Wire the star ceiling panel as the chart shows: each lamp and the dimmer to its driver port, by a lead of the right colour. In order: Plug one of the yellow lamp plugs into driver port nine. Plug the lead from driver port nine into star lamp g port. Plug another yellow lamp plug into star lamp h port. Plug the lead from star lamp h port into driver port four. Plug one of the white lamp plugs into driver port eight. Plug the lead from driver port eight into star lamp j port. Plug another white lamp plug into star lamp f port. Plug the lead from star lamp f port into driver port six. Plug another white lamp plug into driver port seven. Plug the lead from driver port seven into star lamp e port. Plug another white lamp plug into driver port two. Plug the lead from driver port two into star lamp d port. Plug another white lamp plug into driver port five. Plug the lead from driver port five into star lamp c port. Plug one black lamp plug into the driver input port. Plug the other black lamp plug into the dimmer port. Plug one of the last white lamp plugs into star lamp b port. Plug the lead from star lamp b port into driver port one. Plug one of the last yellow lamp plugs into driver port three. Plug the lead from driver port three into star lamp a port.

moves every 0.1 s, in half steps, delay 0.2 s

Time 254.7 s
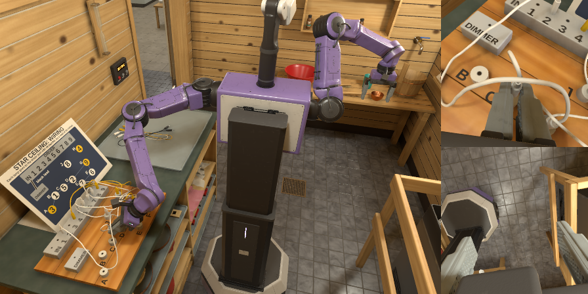C537 R678662558500600500597500476094e601577539 L403725425428568487482499598011e421651504

L498530500
L500524502
L500518500
L500516500
L500516500
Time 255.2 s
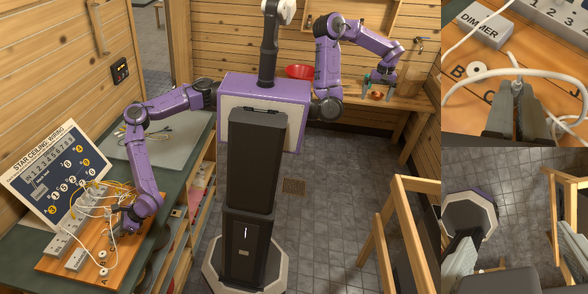C537 R678662558500600500597500476094e601577539 L402731425428568487481499598011e422653503

L500516500
L500512500500500498500
hold
hold
hold
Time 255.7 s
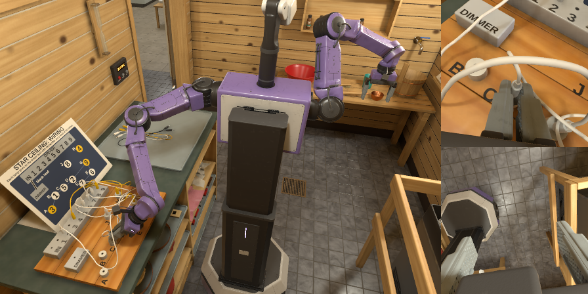C537 R678662558500600500597500476094e601577539 L402733425427567487481500598011e422654502

L498512500
L498518500
L498524500501500496500
L498528500501500494500
L498528500
hold
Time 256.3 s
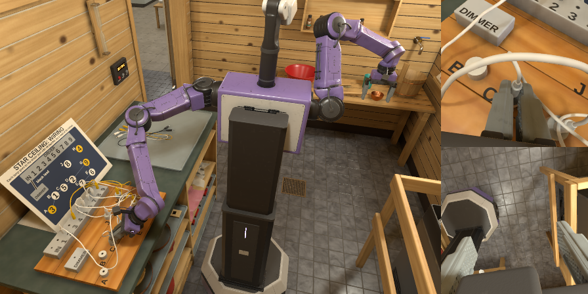C537 R678662558500600500597500476094e601577539 L402734425427567487482500598011e423654502

L498520500
hold
hold
L498512500501500496500
L500506500500500498500
L500502500
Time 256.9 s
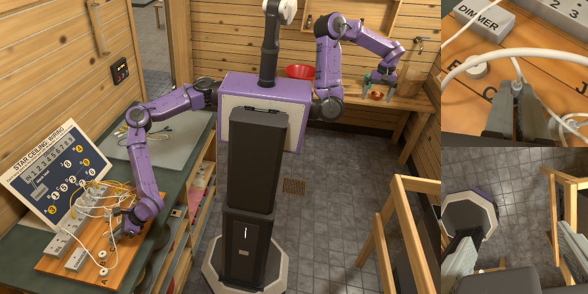C537 R678662558500600500597500476094e601577539 L402735425427567487482500598011e423654501

L500498500
hold
L500498500500500500500
hold
hold
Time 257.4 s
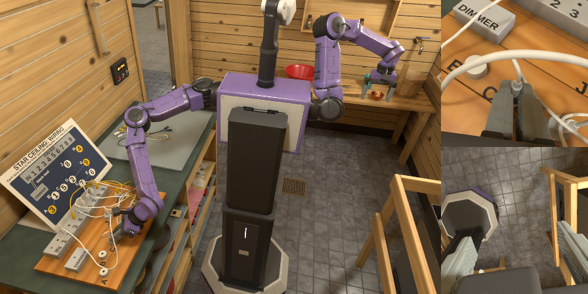C537 R678662558500600500597500476094e601577539 L402735425428568487482499598011e423654502

hold
L500500500
L500502500500500500510
L500504500500500500506
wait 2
L504498501
L516486503
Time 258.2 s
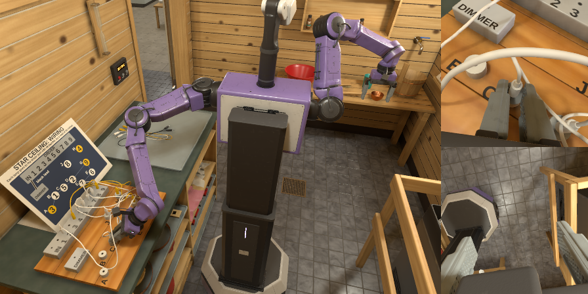C537 R678662558500600500597500476094e601577539 L402735425428568487482499598017e423654501

L532470505
L551450509
L567438513500500500506e491484512
L569434513e494486507
L563442512
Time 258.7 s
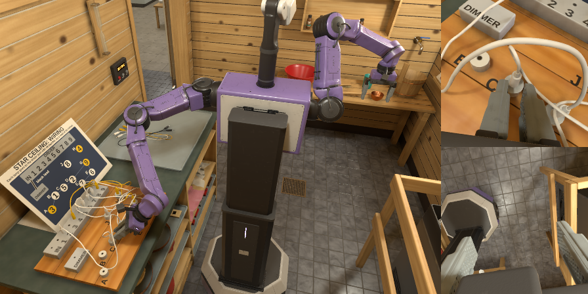C537 R678662558500600500597500476094e601577539 L408730426428568487482500598018e422653502

L541460507
hold
hold
hold
hold
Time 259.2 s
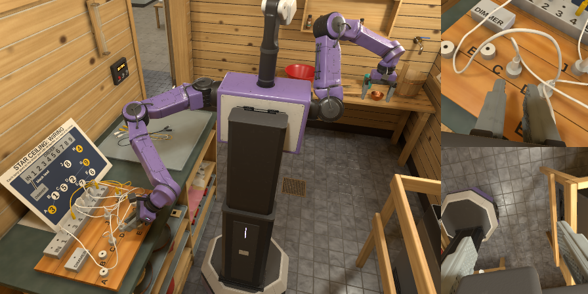C537 R678662558500600500597500476094e601577539 L418721428428568487482500598023e421650503

L498482508500500498500
L496460520499500494500
L491426541499500485500
L487404567499498477500
L479404596497498467500
L475420622497498458500
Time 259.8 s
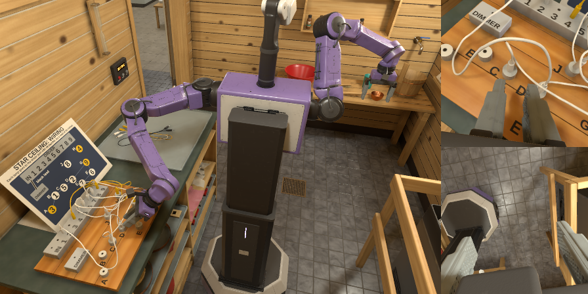C537 R678662557500600500597500476094e601577539 L417713431431571486481501598023e417646512

L471448639499498451500
L471468649499496449500
L472484656497496446500
L475492658497498446500
L477496659497498448500
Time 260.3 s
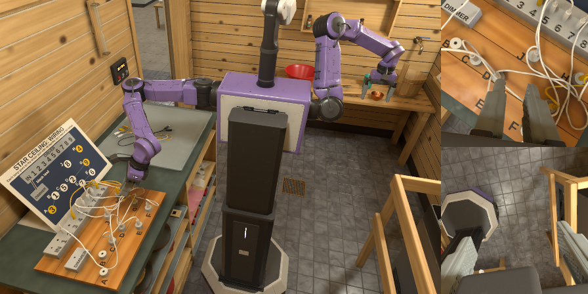C537 R678662558500600500597500476094e601577539 L412700454453587484481507598023e414642543

L479498659499498451500
L483508660500498453500
L486518659500498453500
L491544652501500457500
L495564646500500461500
